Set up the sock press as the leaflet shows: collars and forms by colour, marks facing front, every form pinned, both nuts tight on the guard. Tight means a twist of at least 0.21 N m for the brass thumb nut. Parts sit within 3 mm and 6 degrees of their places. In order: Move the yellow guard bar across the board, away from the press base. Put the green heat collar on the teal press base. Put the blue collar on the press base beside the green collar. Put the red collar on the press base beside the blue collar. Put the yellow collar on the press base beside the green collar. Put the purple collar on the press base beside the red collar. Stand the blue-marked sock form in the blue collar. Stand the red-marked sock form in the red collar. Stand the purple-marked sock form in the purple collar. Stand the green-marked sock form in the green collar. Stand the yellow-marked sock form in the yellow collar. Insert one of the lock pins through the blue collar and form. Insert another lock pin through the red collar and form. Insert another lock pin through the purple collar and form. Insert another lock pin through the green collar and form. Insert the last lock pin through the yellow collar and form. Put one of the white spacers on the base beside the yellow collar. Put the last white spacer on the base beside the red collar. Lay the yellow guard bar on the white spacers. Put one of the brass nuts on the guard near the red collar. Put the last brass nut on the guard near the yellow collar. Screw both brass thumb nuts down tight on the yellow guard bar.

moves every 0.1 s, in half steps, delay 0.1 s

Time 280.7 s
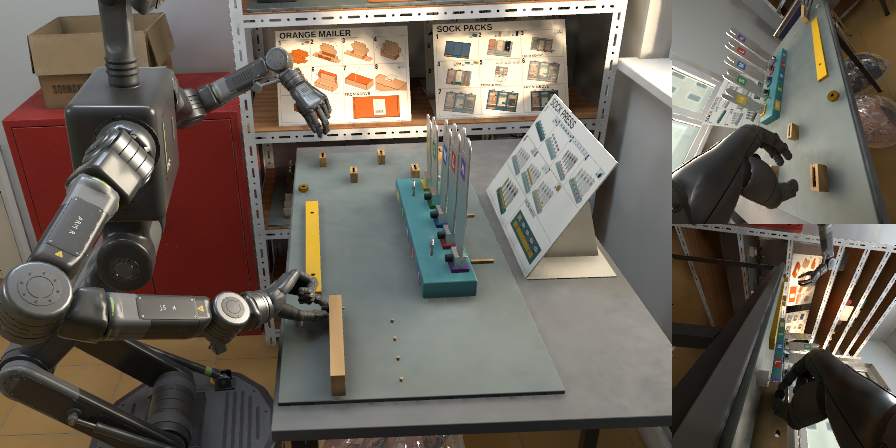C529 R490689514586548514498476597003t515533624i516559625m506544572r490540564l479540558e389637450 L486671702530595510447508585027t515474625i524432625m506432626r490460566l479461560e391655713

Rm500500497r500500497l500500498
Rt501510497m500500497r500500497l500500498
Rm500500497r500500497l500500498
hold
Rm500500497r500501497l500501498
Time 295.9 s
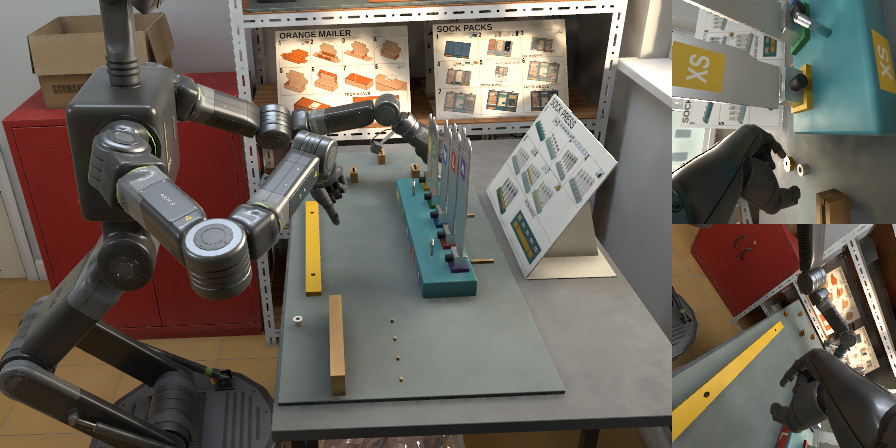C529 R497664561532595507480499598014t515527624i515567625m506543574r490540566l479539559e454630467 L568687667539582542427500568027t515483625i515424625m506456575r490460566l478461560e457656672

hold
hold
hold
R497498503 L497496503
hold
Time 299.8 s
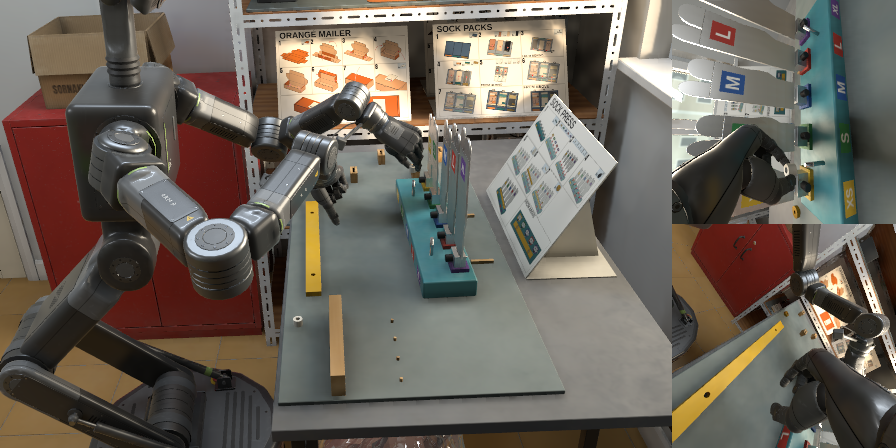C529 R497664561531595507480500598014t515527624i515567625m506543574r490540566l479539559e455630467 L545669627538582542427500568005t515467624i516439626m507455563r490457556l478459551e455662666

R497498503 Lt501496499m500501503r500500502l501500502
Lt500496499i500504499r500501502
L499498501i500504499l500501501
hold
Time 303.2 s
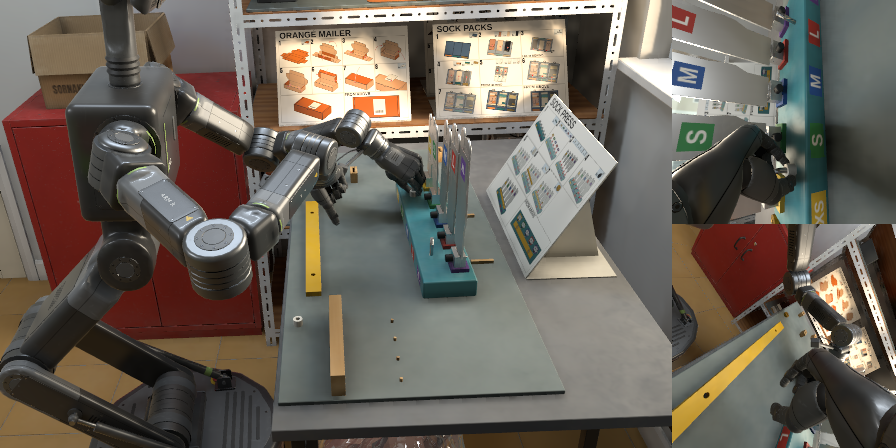C529 R496664561532594508479499598014t515527624i515567625m506543574r490540566l479539559e454631467 L546684627539583541427501569005t515468624i515439625m507456566r490459559l478460553e450669666

R489500500504486493500e490544504
R489500497506484492500e484548504
R487502493506482492500e480554503
R487502487507480490500e475558502
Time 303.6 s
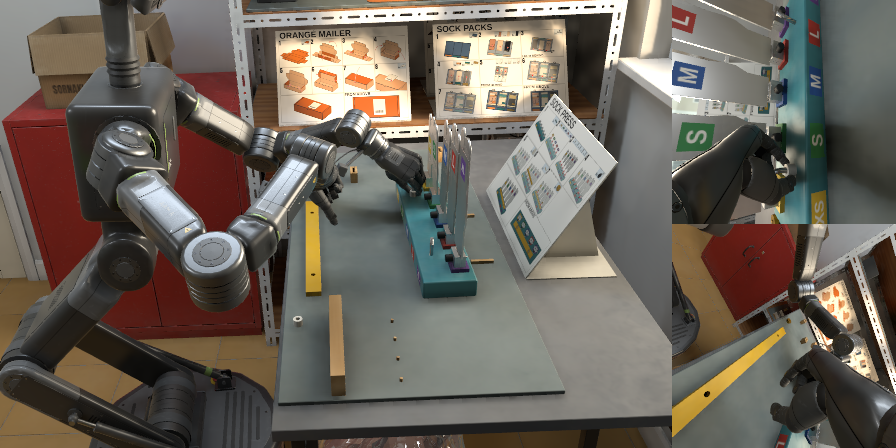C529 R495664561535593513470498595014t515527624i515567625m506543574r490540566l479539559e452637467 L546684627539583541427501569005t515468624i515439625m507456566r490459559l478460553e450669666

R486504480507480490500e469562502
R488506473507482487500e460562502
R489510466507486487500e455562502
R489512460506488486500e450558501
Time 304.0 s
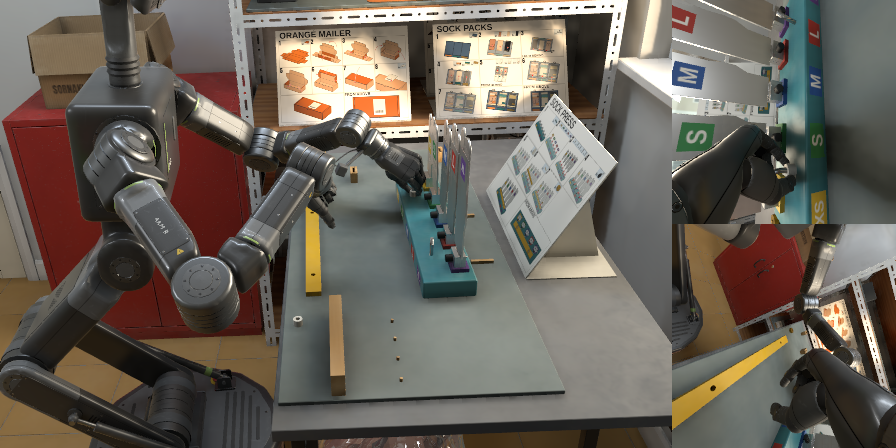C529 R493665558538590521459496591014t515527624i515567625m506543574r490540566l479539559e446649468 L546684627539583541427501569005t515468624i515439625m507456566r490459559l478460553e450669666

R488514456504488487500e449554499
R487516452503490489500e446546499
R487516452502492490500e449540499
R487516452499494490500e451532498
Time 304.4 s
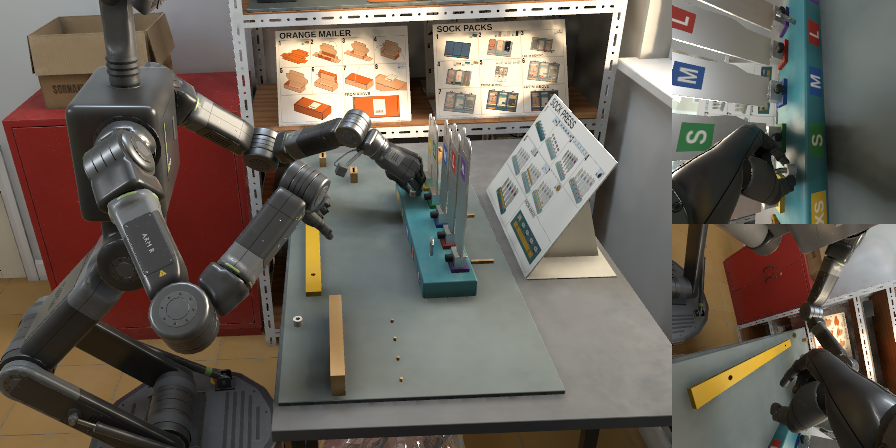C529 R491668549544585529451496587014t515527624i515567625m506543574r490540566l479539559e436659467 L546684627539583541427501569005t515468624i515439625m507456566r490459559l478460553e450669666

R486514457497496491500e456526498
R488512464499498493500e462520498
R490508473499498496500e472514500
R492504483e482508498
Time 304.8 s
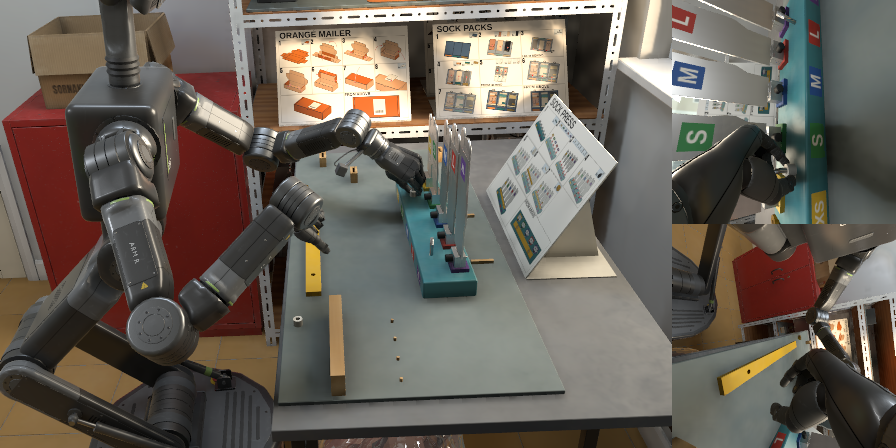C529 R489671541548582530448499585014t515527624i515567625m506543574r490540566l479539559e427664467 L546684627539583541427501569005t515468624i515439625m507456566r490459559l478460553e450669666

R494500491e492502500 Lt502495499m500500501l500500501
hold
hold
hold
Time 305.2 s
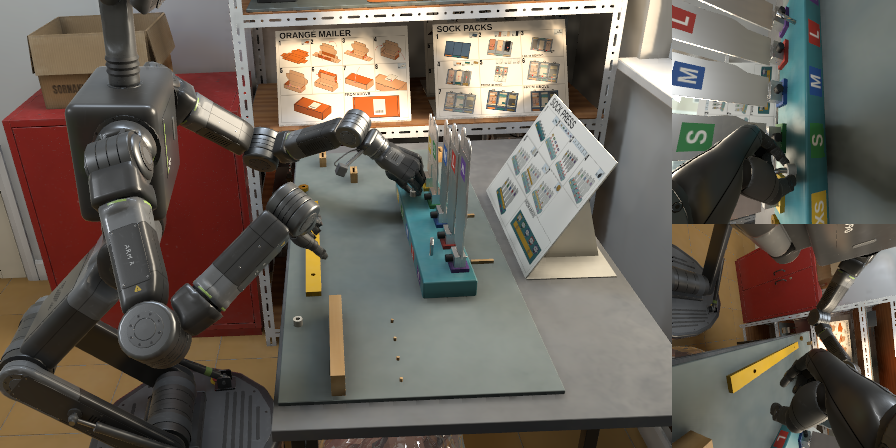C529 R488671538548582531447499585014t515527624i515567625m506543574r490540566l479539559e425665467 L546684627539583541427501569004t515467624i515439625m507456566r490459559l478460554e450669666

hold
R489506477t500496500i499504500 Lt501497499i501503499
R480516447t500491500i499509500 Lt500499500i500501500
R466528413499500499500i500508500 Lt500501500i500499500
R458534396e400496477 Lt500501500i499498500
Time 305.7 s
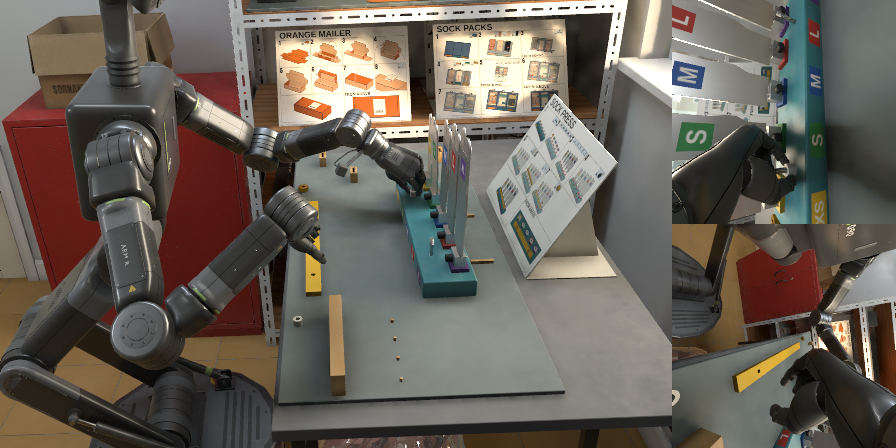C529 R487673534548582530447500585019t515523624i515571625m506543574r490540566l479539559e421664465 L546684627539583540427501569005t515468624i516439625m507456567r490459559l478460554e450669665

R456540395 Lt500502500
R463542410 L499494501t500503500i499497500
R477550445 L499472501t500506500i500494500m500500501r500500501l500500501
R489550477 L499446501t500506500i500493500m500500502r500500502l501501502
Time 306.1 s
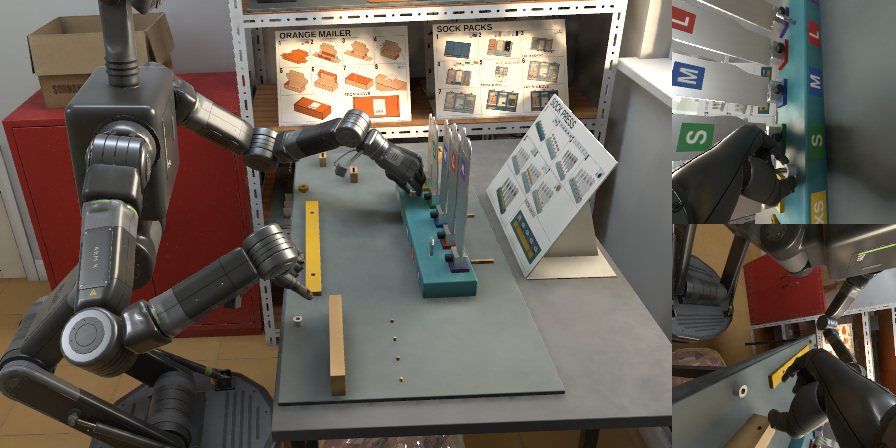C529 R479680515549582531447500585027t515518624i515576625m506543574r490540566l479539559e403665462 L545684626539583541427501569008t515470624i515437625m507456567r490459559l478460554e450669666

R497536497 L493424501499502501500t500505500m499499504l501502503
L480418497493506504500r500500502l501501503
R500502503 L446424491480516508500m500499503r500500502
L413434485467524512500m500500502r500500502l500500502
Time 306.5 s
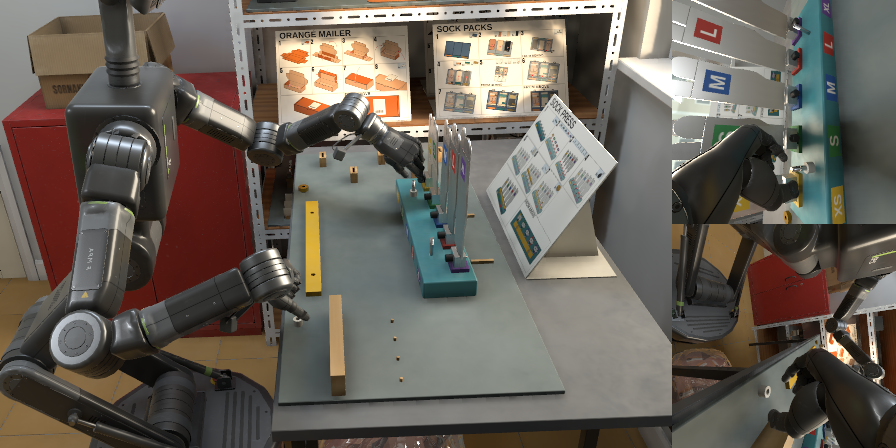C529 R478687512549582530447500585027t515518624i515576625m506543574r490540566l479539559e399667464 L544672626539583539428501569018t515476624i515430625m506456570r490459562l479461557e453665666

L390442481459532515500m500500502r500500502
L383444480455534516500r500500502
L384446479453536518500m500500502
L384446479453536518500r500501501e467526515
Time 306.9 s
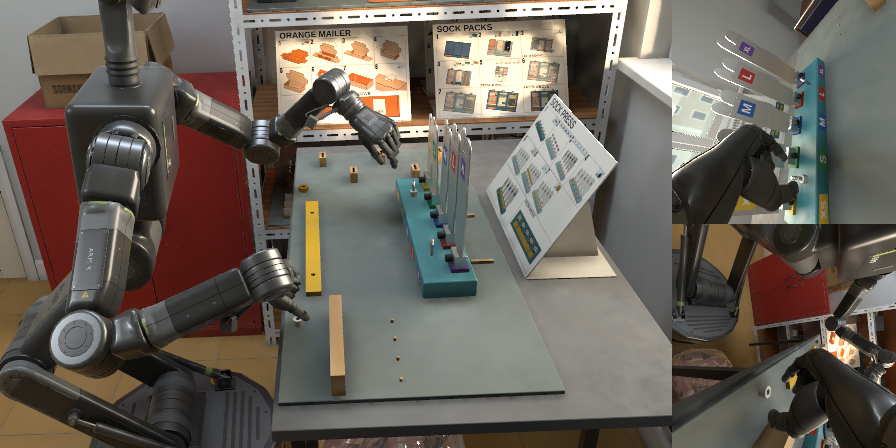C529 R478687512549582530447500585027t515518624i515576625m506543574r490540566l479539559e399667464 L526661621537592511441514580019t515477624i515430625m506456572r490459564l479461559e448667673

L386446477454536519500m500501501r500501501e470528507
L386450480454534519500m500501501
L391452480456534518500
L398456482460532516500
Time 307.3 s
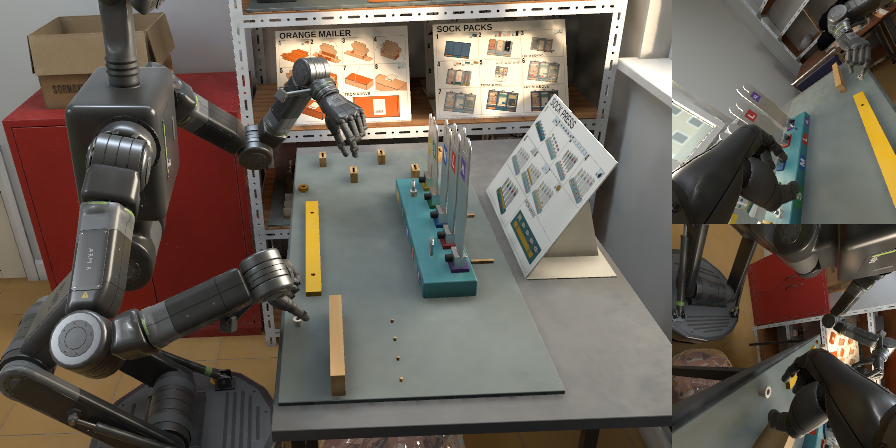C529 R478687512549582530447500585027t515518624i515576625m506543574r490540566l479539559e399667464 L504651616525594476458533585018t515477624i515430625m506456574r490460565l479461559e442672675

L417462483466526514500
L438472488474520511500l500500501
L465484492484512507500
hold
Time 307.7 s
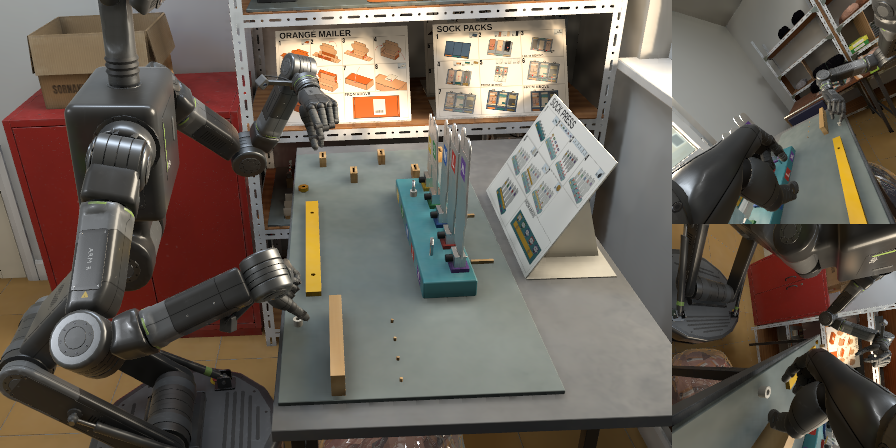C529 R478687512549582530447500585027t515518624i515576625m506543574r490540566l479539559e399667464 L487643612512587453469548582018t515477624i515430625m506457574r490460566l478461559e438676674

hold
hold
hold
hold
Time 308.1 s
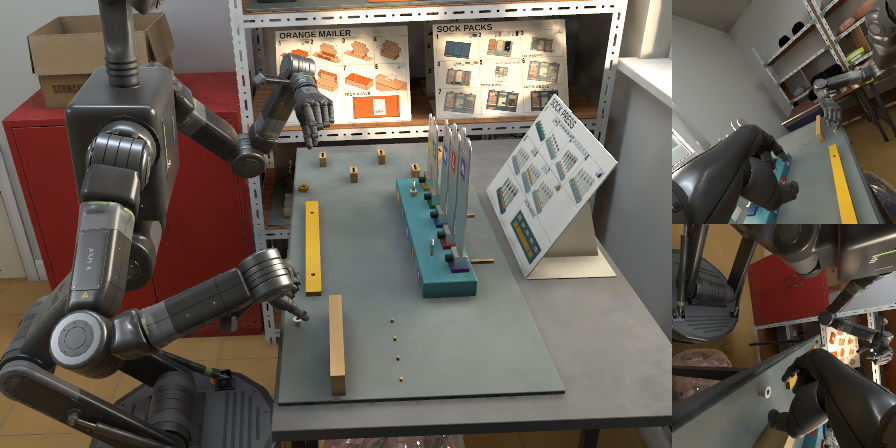C529 R478687512549582530447500585027t515518624i515576625m506543574r490540566l479539559e399667464 L485643611509586450470550581018t515477624i515430625m506457574r490460566l478461560e437676674

R500498503
R503498503 L501500501
hold
R501498501
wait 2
R497508503501500499500t500506500i500495500
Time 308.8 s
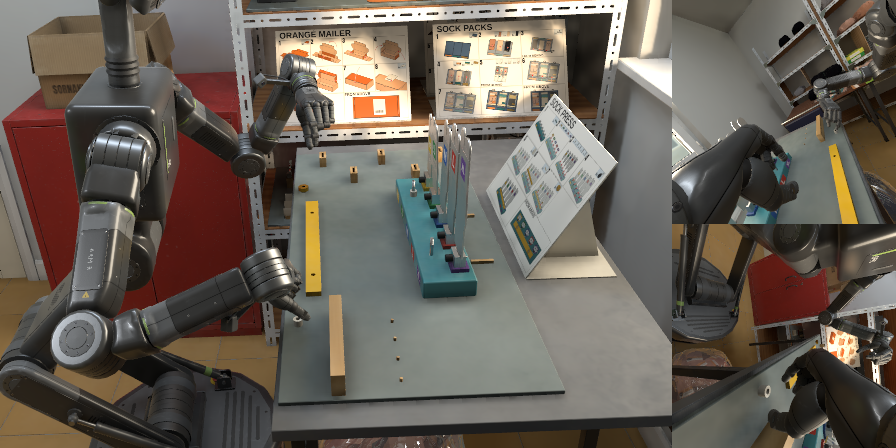C529 R478687512549582530447500585027t515518624i515576625m506543574r490540566l479539559e400667464 L486643611509586450470550581018t515477624i515430625m506457574r490460566l478461560e437676674

R497520503t500512500i500490500
R497528503t500512500i500489500
R499526501t500511500i500489500
R499522501i500492500
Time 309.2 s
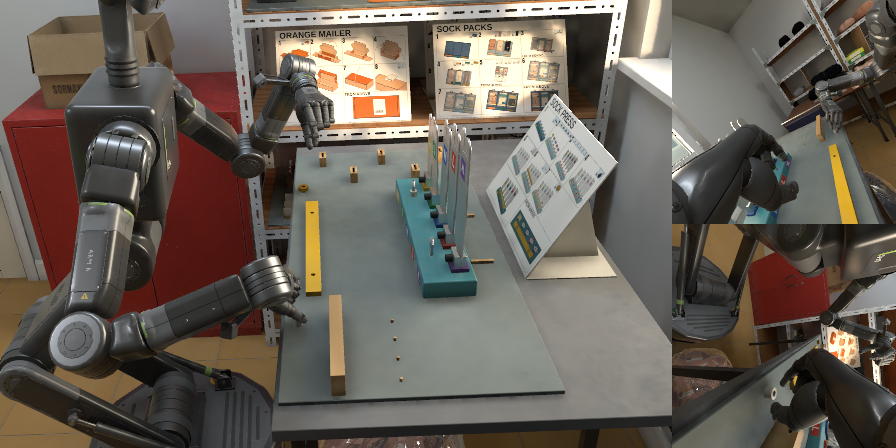C529 R478691512549581531447500585011t515529624i515566625m506543574r490540566l479539559e398668465 L486643611509586450470550581018t515477624i515430625m506457574r490460566l478461560e437677674

R499516501t500503499i500496499m500500499
Rt501508498i501492498m500500497r500500497l500501498
Rt502511497i502490497l501500497
R499500501t502511497m500500497r500500497l501500497
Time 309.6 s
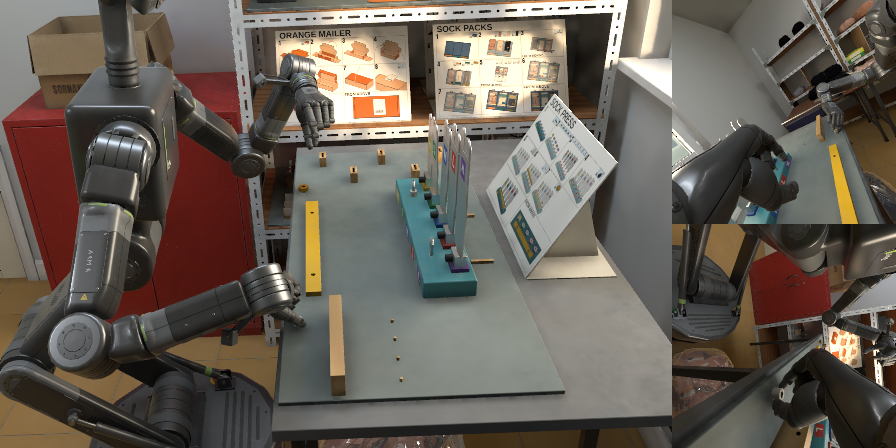C529 R478694512549581531447500585004t514533624i516561625m506544573r490540564l479539558e397669466 L486643611509586450470550581018t515477624i515430625m506457574r490460566l478461560e437677674

Rt502512497m500500497r500500497l501501498
Ri501491497m500500497l501500498
Rm500500497r500500497l500500498
Rm500500497l500500498
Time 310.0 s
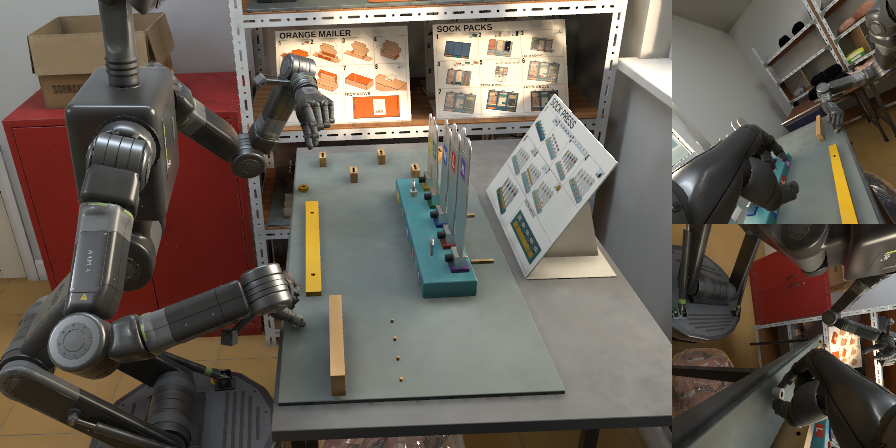C529 R478694512549581531447500585003t514534624i516560625m507544569r490540561l479540555e397669466 L486643611509586450470550581018t515477624i515430625m506457574r490460566l478461560e437677674

Rm500500497r500501497l500500498
hold
Rm500500497r500501498l500501498
hold
R500486503
R501458504m500501498r500501499l500501499
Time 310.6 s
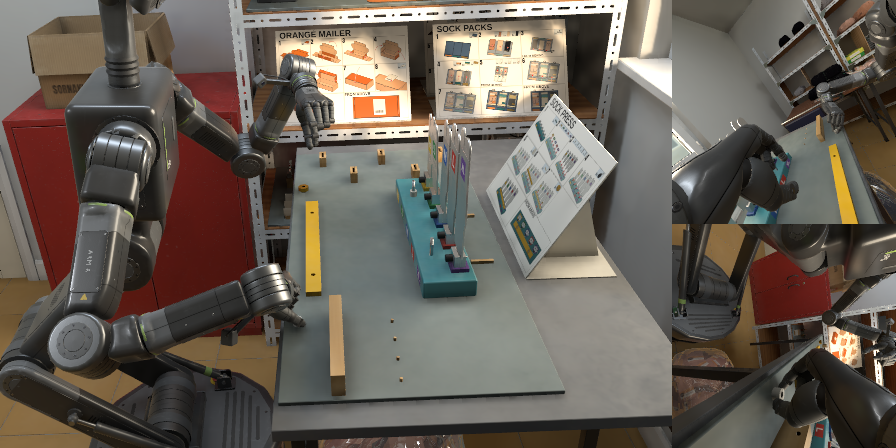C529 R478694512549581531447500585003t514534624i516560625m507544564r490541557l478541552e397669466 L486643611509586450470550581018t515477624i515430625m506457574r490460566l478461560e437677674

R521434516500498497500
R550424537501498496500
R583432556502496493500t502510497i502490497r500501499
R601440566 L501500504499500501500
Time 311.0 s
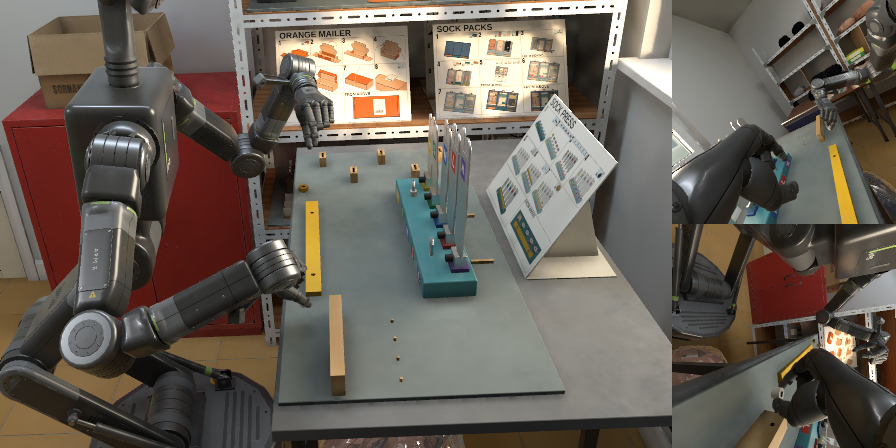C529 R483683516550581531446501584004t515534624i515561625m507545562r490542556l478541551e404667464 L485643611509586450470550581018t515477624i515430625m506457574r490460566l478461560e437676674

R611450568
R615454570 L500500503
R618460570
R618462570500500500500
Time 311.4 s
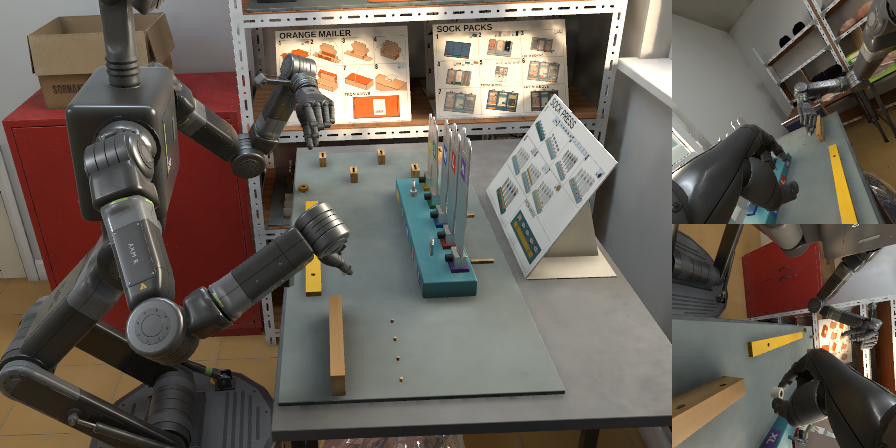C529 R504674529551580532445501584004t515534624i516561625m507545562r490543556l478541551e428664467 L486643611508586450470550581018t515477624i515430625m506457574r490460566l478461560e437677674

R616464571501502501500 L499498501
R615466575500502503500
R615470578
R613474579499502501500
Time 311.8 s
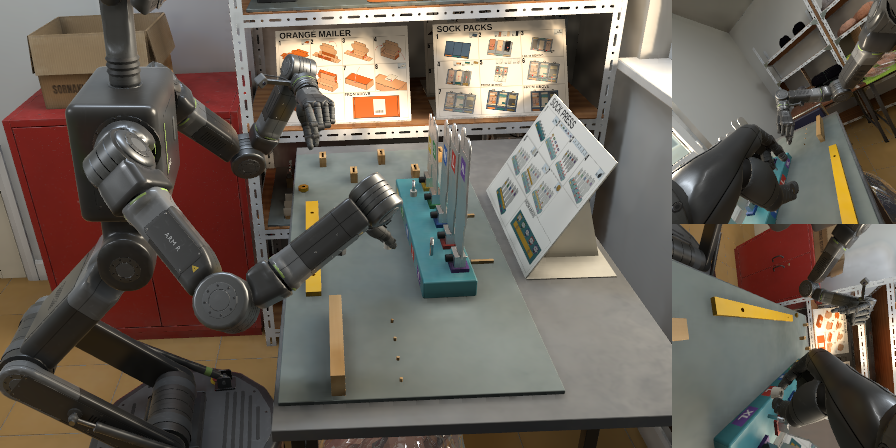C529 R526668541549581532446500584004t515534624i516561625m507545562r490543556l478541551e452661481 L486643611508586450470550581018t515477624i515430625m506457574r490460566l478461560e437677674

R602486574
R585502562
R559520543
R531536523500502497500
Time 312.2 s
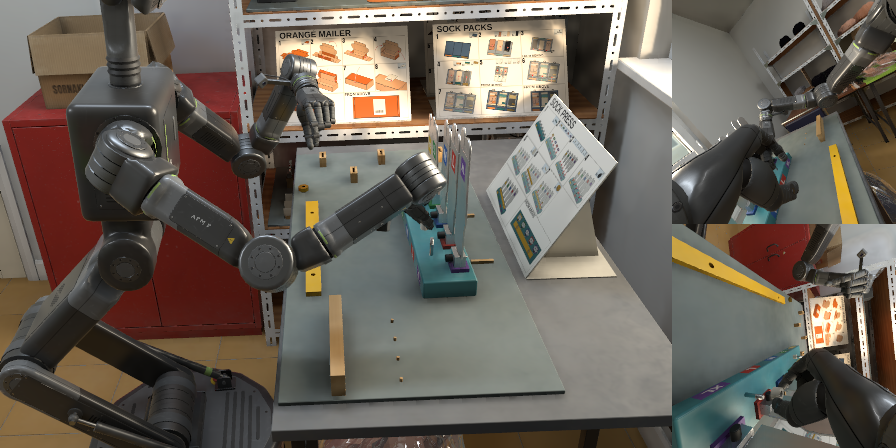C529 R545666554549582531446500584004t515534624i516561625m507545562r490543556l478541551e469653498 L486643611508586450470550581018t515477624i515430625m506457574r490460566l478461560e437677674

R508536509
R499522501
hold
R497500500
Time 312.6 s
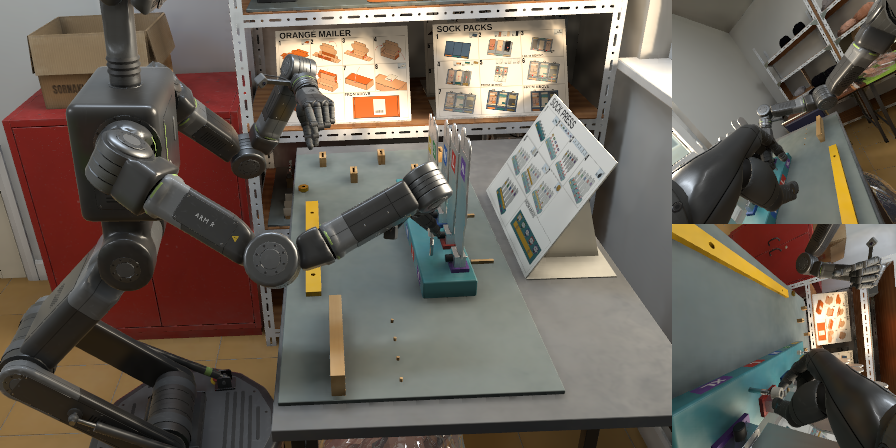C529 R548672556550581531447500585004t515534624i516561625m507545562r490543556l478541551e470654502 L486643611508586450470550581018t515477624i515430625m506457574r490460566l478461560e437677674

hold
hold
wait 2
R496496499
hold
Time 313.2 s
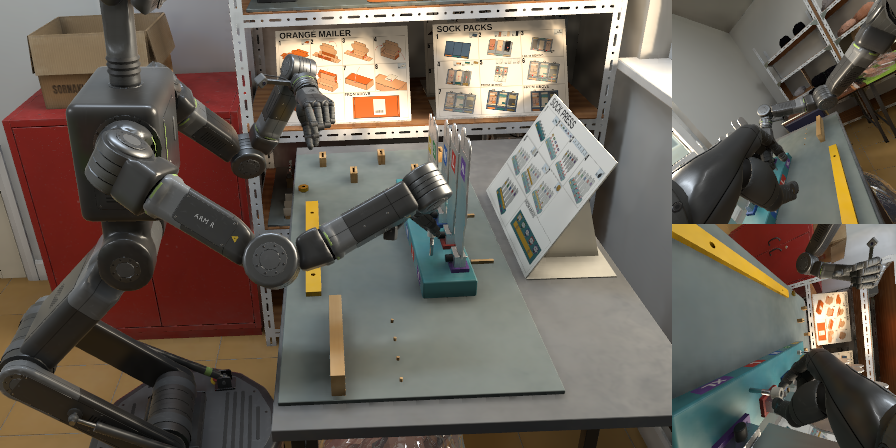C529 R547672556550581531447500585004t515534624i516561625m507545562r490543556l478541551e470654502 L486643611508586450470550581018t515477624i515430625m506457574r490460566l478461560e437677674

hold
hold
R500500500501500501500
R501502499
R500502500
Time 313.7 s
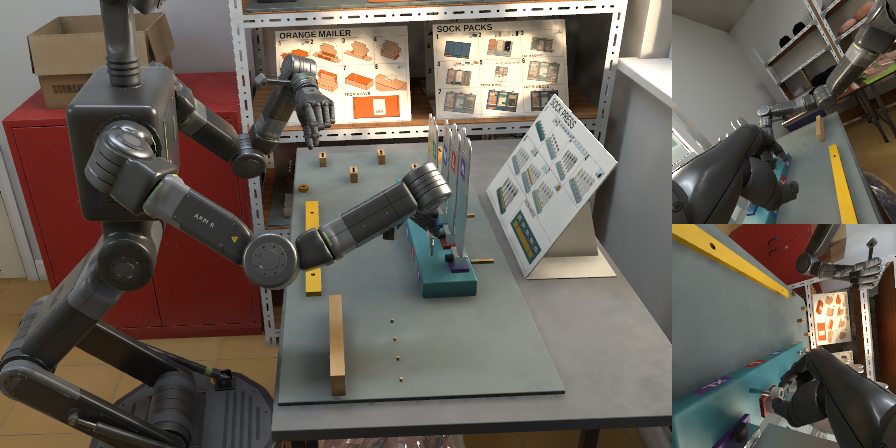C529 R547672555549581531447500585004t515534624i516561625m507545562r490543556l478541551e470654501 L486643611508586450470550581018t515477624i515430625m506457574r490460566l478461560e437677674

R500502500
R499506501
R499510501
R497518500
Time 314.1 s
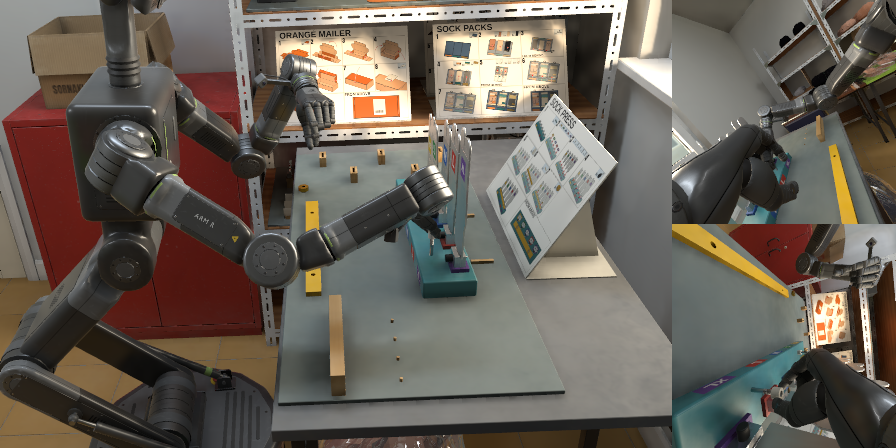C529 R548673555549581531447499585004t515534624i516561625m507545562r490543556l478541551e470654502 L486643611508586450470550581018t515477624i515430625m506457574r490460566l478461560e437677674

R497524500
R497530500
R499530501
R499530501
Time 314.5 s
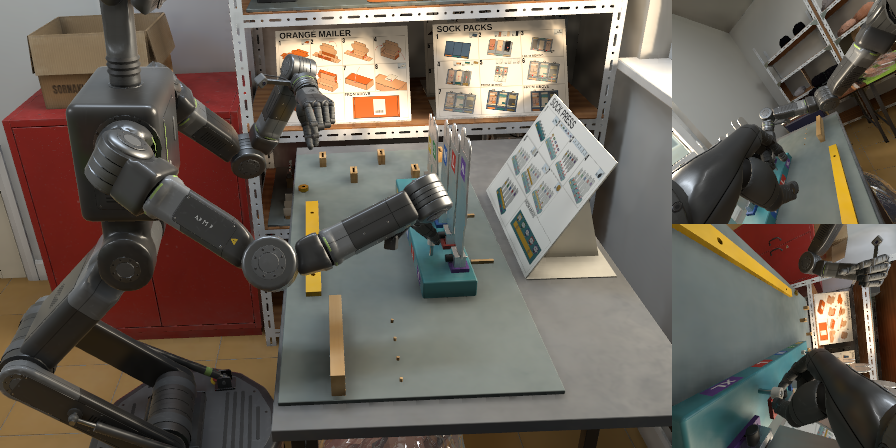C529 R548678555549581531447499585004t515534624i516561625m507545562r490543556l478541551e469656502 L486643611508586450470550581018t515477624i515430625m506457574r490460566l478461560e437677674

R499526501
R497520500
R499512499
hold
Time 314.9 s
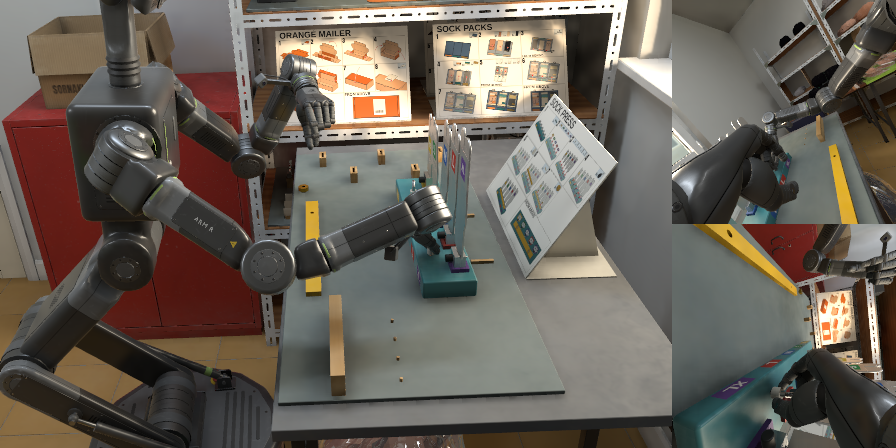C529 R548683556549581531447499585004t515534624i516561625m507545562r490543556l478541551e468658503 L486643611508586450470550581018t515477624i515430625m506457574r490460566l478461560e437677674

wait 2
Rt501505499i501495499
Rt500501500i500499500
Rt500499500i500501500
Rt500498500i500501500
Rt500498500i500502500
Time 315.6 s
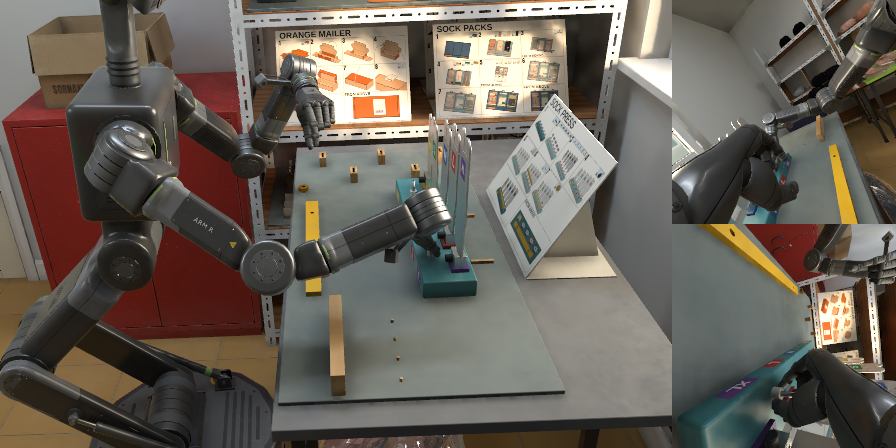C529 R548684555549581531447499585006t515533625i516563626m507545562r490543556l478541551e468658503 L486643611508586450470550581018t515477624i515430625m506457574r490460566l478461560e437677674

R499492501t500497500i500503500
R499472501t500492500i499508500m500499504r500500503l500499503
R497448500t500492500i499506500m500499506r500499504
R494428500m500500507r500498507l501498506
